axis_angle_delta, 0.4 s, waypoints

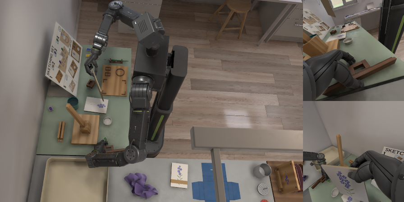R 354 50 331, -41 62 -67, 86 51 -5, 1, tips 12 30 104, 19 45 105, 5 44 105, -8 36 47, -18 35 43. L 221 389 16, -42 -12 -90, -28 96 0, 58, tips 12 -4 105, 20 -75 106, 5 -75 105, -8 -34 55, -18 -33 50. Base. Camera 124 874 1712, -8 -46 -89, -98 -10 14

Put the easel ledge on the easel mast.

right position: 0.0 0.0 0.0; rotation: 0.75 0.66 -0.01 0.1; gripper: 0.0; thumb: 0.1 1.4 -0.5; index: -0.1 -0.7 -0.3; middle: 0.0 -0.5 -0.2; ring: 0.0 0.0 0.0; little: 0.0 0.0 0.0
left position: -0.1 0.0 -0.1; rotation: 0.99 -0.09 -0.09 0.2; gripper: 5.0; thumb: 0.0 -0.4 0.0; index: 0.0 0.4 0.0; middle: 0.0 0.5 0.0; ring: 0.0 0.0 0.1; little: 0.1 0.0 -0.1
base: 0.0 0.0 0.0
